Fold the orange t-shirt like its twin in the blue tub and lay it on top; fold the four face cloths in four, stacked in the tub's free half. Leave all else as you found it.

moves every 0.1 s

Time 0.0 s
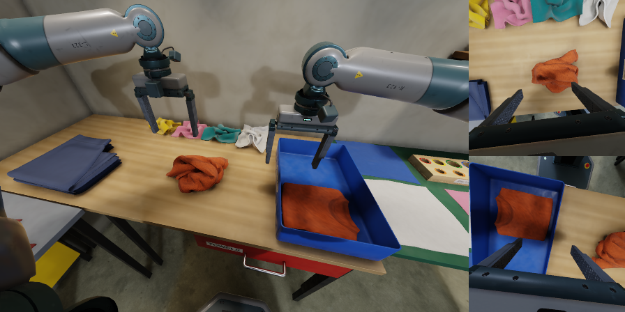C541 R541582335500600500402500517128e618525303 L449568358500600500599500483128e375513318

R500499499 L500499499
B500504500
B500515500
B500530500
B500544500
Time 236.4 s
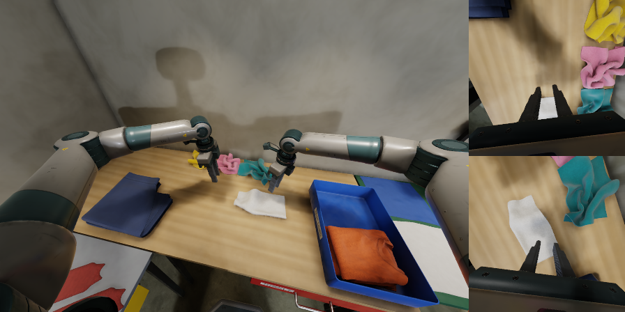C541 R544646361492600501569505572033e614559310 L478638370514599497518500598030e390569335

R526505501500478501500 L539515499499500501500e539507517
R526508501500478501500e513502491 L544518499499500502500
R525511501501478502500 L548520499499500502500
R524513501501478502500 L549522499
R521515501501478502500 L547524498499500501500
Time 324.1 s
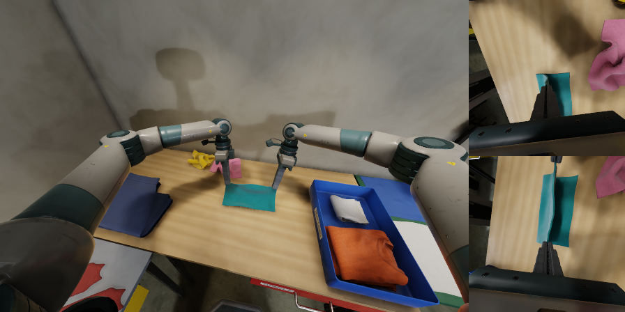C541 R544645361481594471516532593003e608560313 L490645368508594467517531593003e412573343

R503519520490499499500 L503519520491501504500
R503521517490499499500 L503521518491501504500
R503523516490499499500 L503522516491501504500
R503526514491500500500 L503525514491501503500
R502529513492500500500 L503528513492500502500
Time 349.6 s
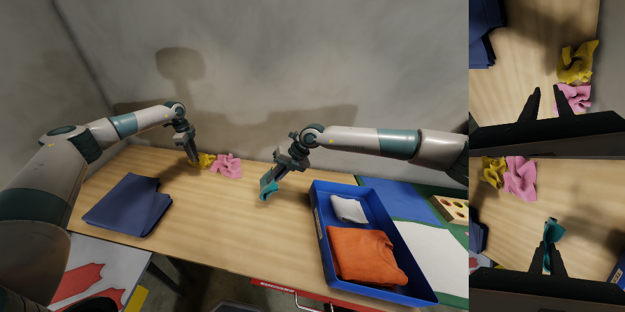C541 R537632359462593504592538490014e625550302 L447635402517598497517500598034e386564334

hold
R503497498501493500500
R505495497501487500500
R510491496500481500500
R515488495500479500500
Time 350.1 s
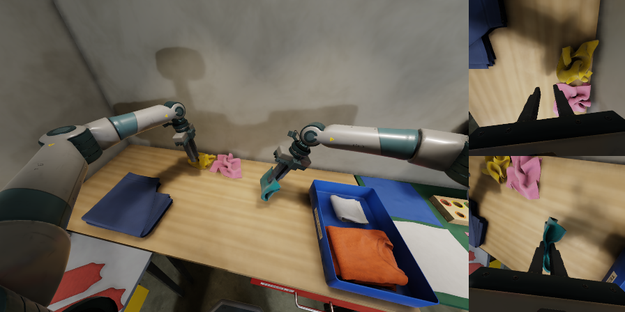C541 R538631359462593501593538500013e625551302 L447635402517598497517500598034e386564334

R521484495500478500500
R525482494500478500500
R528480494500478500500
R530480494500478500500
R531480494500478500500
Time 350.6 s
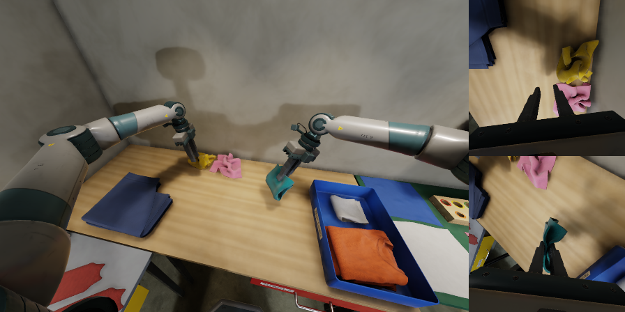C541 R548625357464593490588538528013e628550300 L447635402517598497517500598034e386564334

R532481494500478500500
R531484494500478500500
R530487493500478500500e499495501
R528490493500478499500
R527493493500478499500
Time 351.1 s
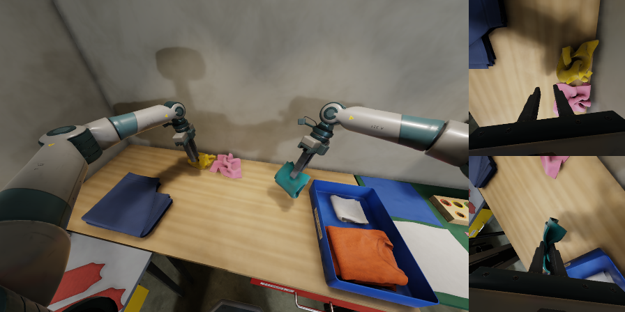C541 R560619355468593479576538553013e629548298 L447635402517598497517500598034e386564334

R526494494500477499500
R526495494500477500500
R526495494500477500500
R526495494500477500500
R526496494500477500500
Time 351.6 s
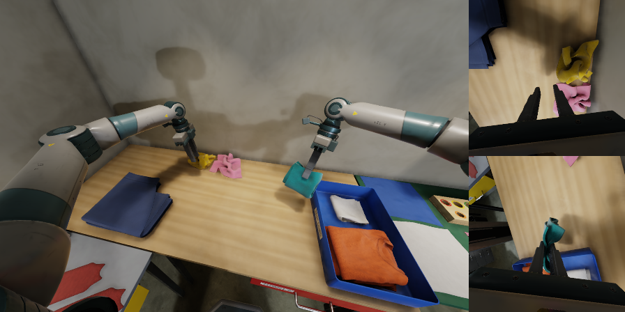C541 R570617353476593471557538573013e629547298 L447635402517598497517500598034e386563334

R526496494500477500500
R526496494500477499500
R526496494500477499500
R526496494500477499500
R526497494500477500500
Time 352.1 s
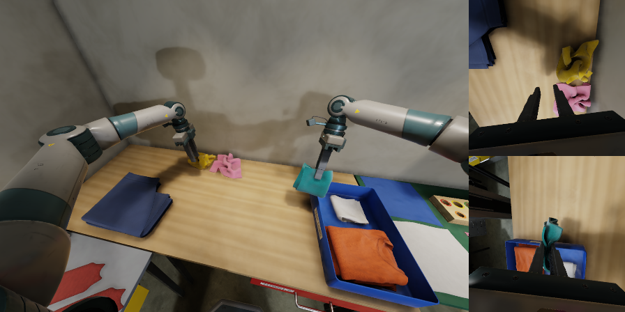C541 R580616351487593465531537587013e629547298 L447635402517598497517500598034e386563334

R526497495500477500500
R526497495500477500500
R526497495500476499500
R526498495500476499500e500496499
R526498495500477499500e500493499
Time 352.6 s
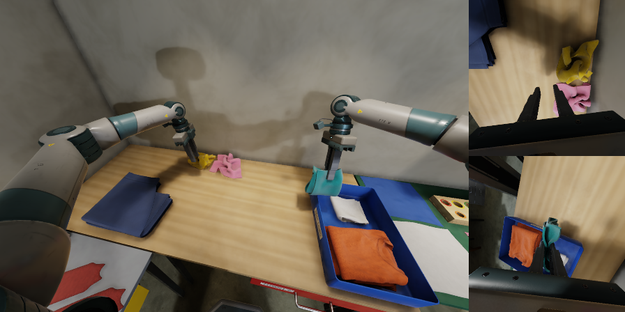C541 R591615349499593463502537593013e630546297 L447635402517598497517500598034e386563334

R525498496500477500500e501489497
R525499495500478500500e500487499
R524499495500477500500e501489498
R524500495500478500500
R524500496500478500500
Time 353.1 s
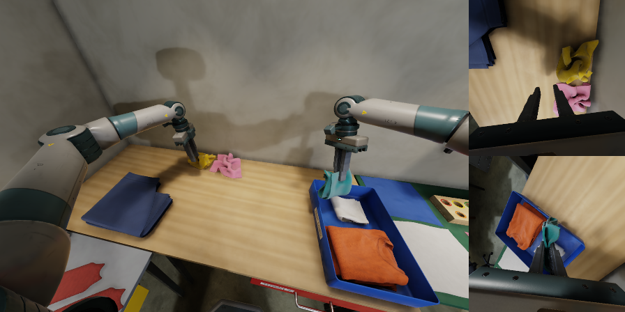C541 R600615348510593464474537589012e631541295 L447635402517598497517500598034e386563334

R524500496500478500500
R523501495500478499500
R523501495500478499500
R522501495500478499500
R522501496500478500500
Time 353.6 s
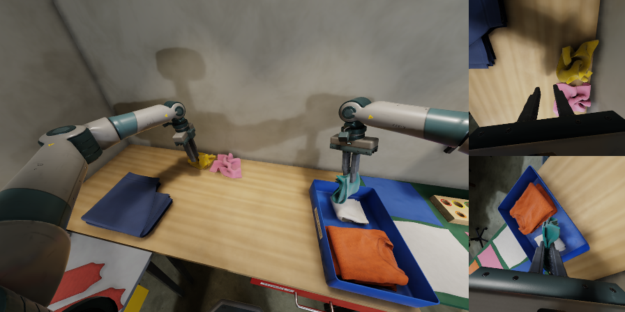C541 R610616346521593469449537577012e635541292 L447635402517598497517500598034e386563334

R522501496500478500500
R523502496500478500500
R523503495500478500500
R523503495500478500500
R523504495500478500500
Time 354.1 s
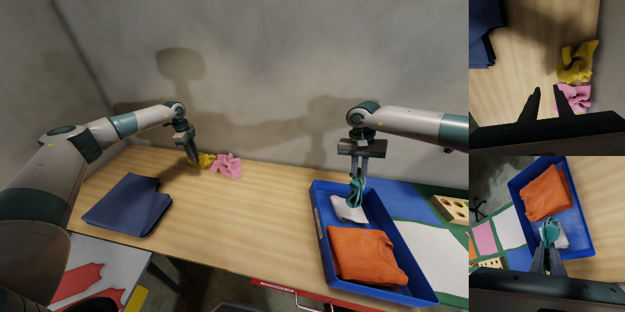C541 R619617345529593476428537559012e640541286 L447635402517598497517500598034e386563334

R523504495500479500500
R524506495500478500500
R527514495500478500490e514504481
R530524494501477500500e514508481
R529530494501477500495
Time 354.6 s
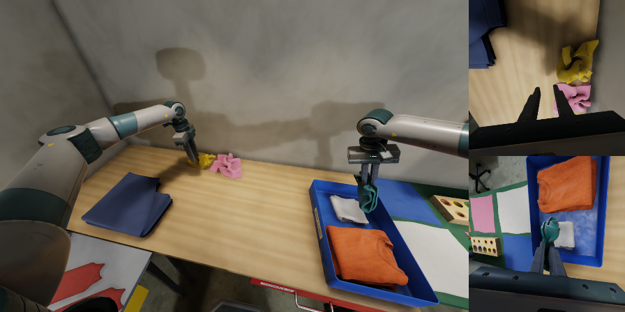C541 R629621343534593486414537535011e645542278 L447635402517598497517500598034e386563334

R525531495500477499495
R517522496500483499494
hold
hold
R499500499
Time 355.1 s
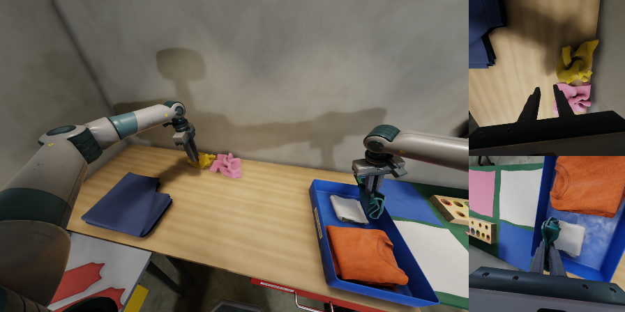C541 R636630342537593494409538516011e649545273 L447635402517598497517500598034e386563334

hold
hold
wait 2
R499503500
R499509501
R498517501
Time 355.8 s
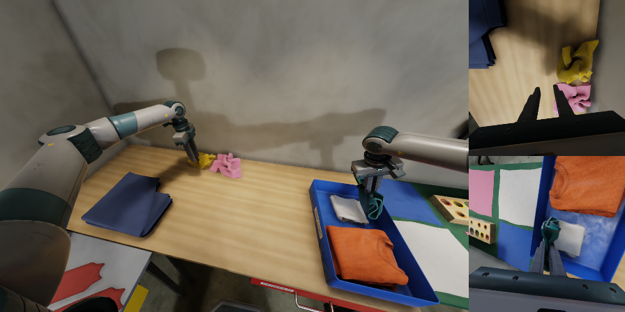C541 R635631342537593494409538516011e649546273 L447635402517598497517500598034e386563334

R498524502
R497527502
R496528502
R494524501
R492521500500499499500
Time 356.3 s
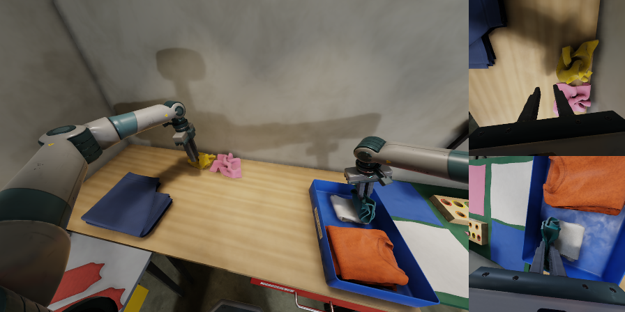C541 R634642343537593494409538516011e647551276 L447635402517598497517500598034e386563334

R489518501
R487517501500499498500
R486516502
R486517501500499498500
R485521501
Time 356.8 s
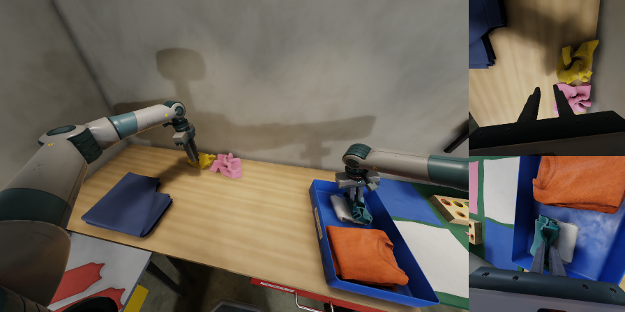C541 R629649344539592494410540516011e645554281 L447635402517598497517500598034e386563334

R486524501500500501500
R488524501500500502500
R490521501501500503500
hold
R496507500
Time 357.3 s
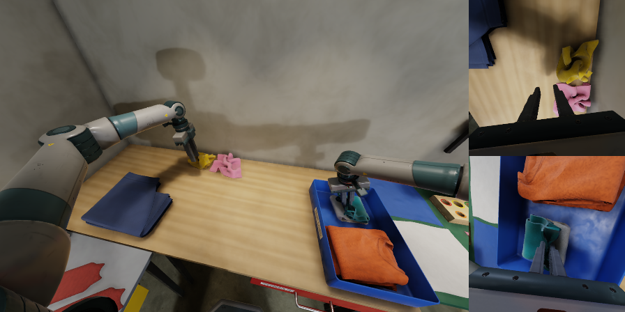C541 R625657345538592494409538516011e642559284 L447635402517598497517500598034e386563334

hold
R499501500500499501500
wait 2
R500500499
R499500499501501502510
R498499499501500504500
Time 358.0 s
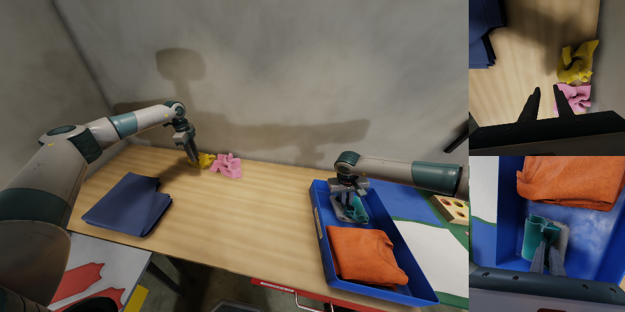C541 R625658345537593494409537516014e642560284 L447635402517598497517500598034e386563334

R497499500501500506512
R496498500501500507500
R495497500502500508510
R493497500502500510500
R493497500502500511510
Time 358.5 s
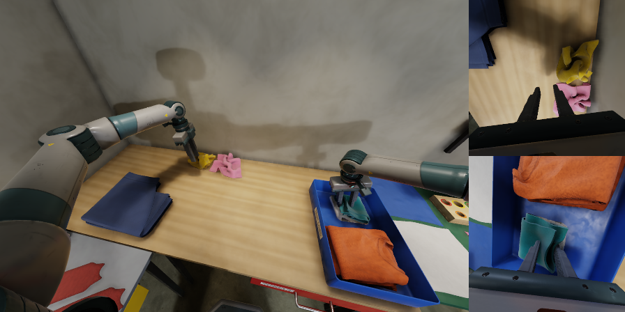C541 R623657345528596496406528517036e644559280 L447635402517598497517500598034e386563334

R492498500502500511500
R492498500502500510511
R491498501502500510500
R491497500502500510511
R491497501502500510500
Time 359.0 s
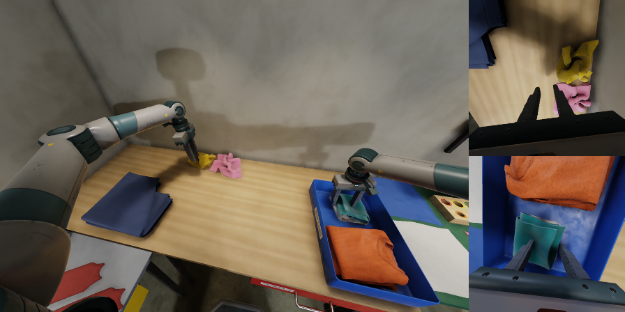C541 R620657346514599498402514517068e647560276 L447635402517598497517500598034e386563334

R491495500501500509500e502498497
R492491500501500507500
R492485500
R493479500501500503500
R493470500501502503497
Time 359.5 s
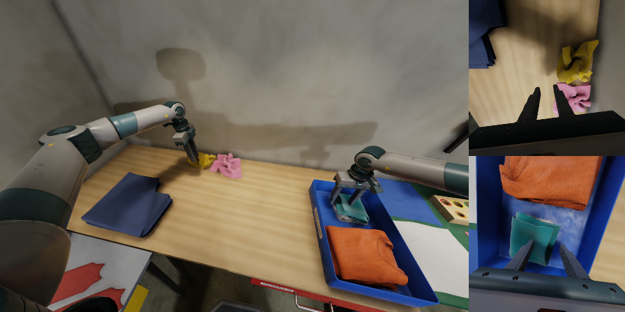C541 R617653346505600500402505517068e649558274 L447635402517598497517500598034e386563334

R494460500501506503500
R494454500500509504496
R495454500500511503500
R496463499500510503500
R497476499
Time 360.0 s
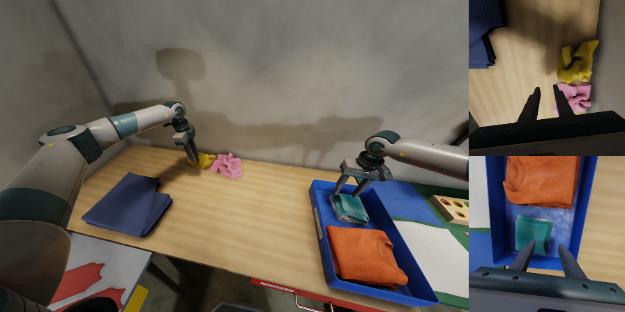C541 R615637347501600500404501528061e650552271 L447635402517598497517500598034e386563334

hold
hold
hold
R500499499
R501500499500500500497
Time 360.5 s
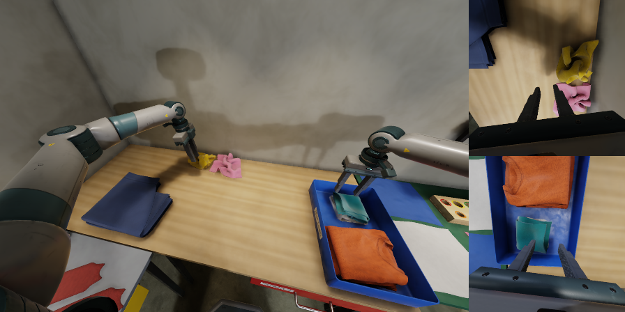C541 R614635347500600500405500530061e651552270 L447635402517598497517500598034e386563334

R507502497501499501500
R516505495501497503500
R530510492501495504500
R542514490501494505495
R550517489501493505500e511507476
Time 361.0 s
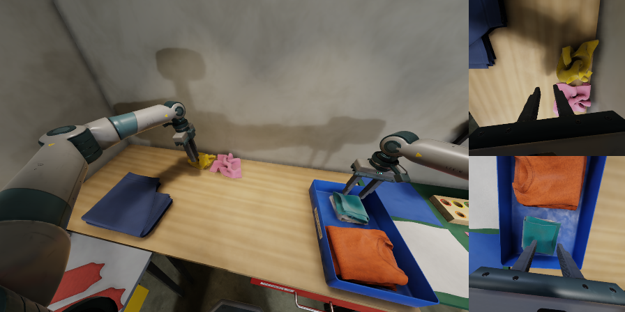C541 R624638345495600501403495525053e653554265 L447635402517598497517500598034e386563334

R552517488502494504500
R544515489502494504500
R534511491501494504500
R520506494
R510502497501497501497
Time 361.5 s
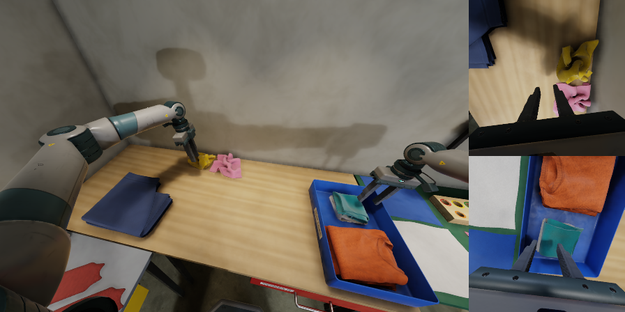C541 R639644341489599502402489517052e656556258 L447635402517598497517500598034e386563334

hold
hold
hold
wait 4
R498498500
hold
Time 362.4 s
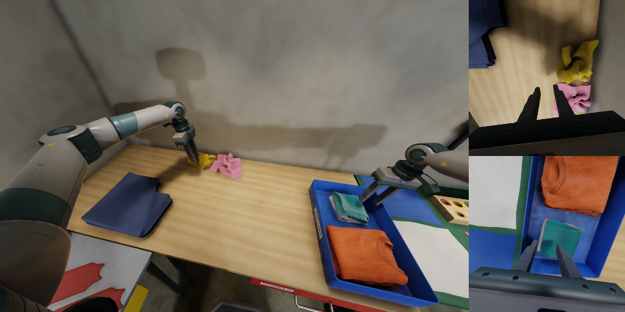C541 R639644341490599503402489517050e657556257 L447635402517598497517500598034e386563334

hold
hold
hold
R499507499
R498516499500500501500
R496529499
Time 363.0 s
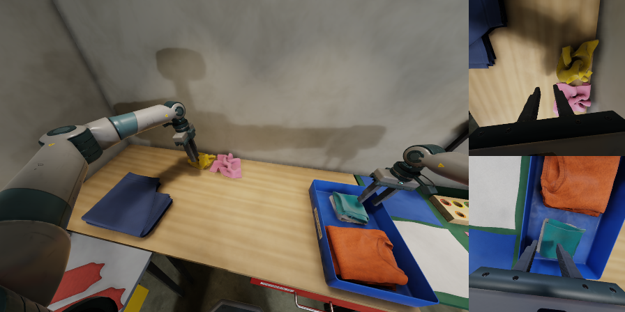C541 R639647341489599502402489517050e656557257 L447635402517598497517500598034e386563334

R495536499
R495536499500500501500
R496530499
R497519499
hold
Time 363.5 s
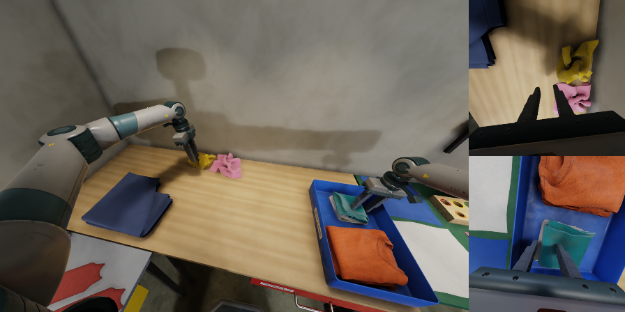C541 R637659341488599502402488517049e655562260 L447635402517598497517500598034e386563334

hold
hold
hold
R497500500500500501493
R495499500501500502485
R494499500501500503500
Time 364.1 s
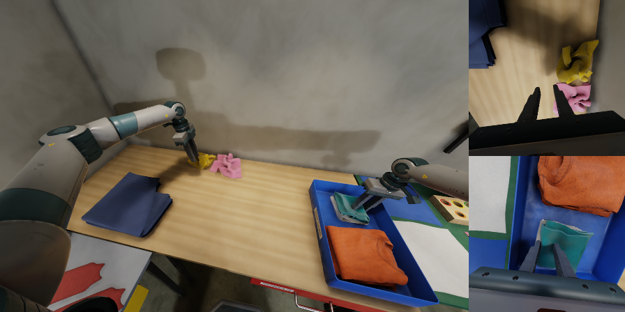C541 R637659342487599503402487517035e655563260 L447635402517598497517500598034e386563334

R494499500501500504492
R493499500501500505500
R494500500501500506490
R493499500501500506500
R493499500501500505500
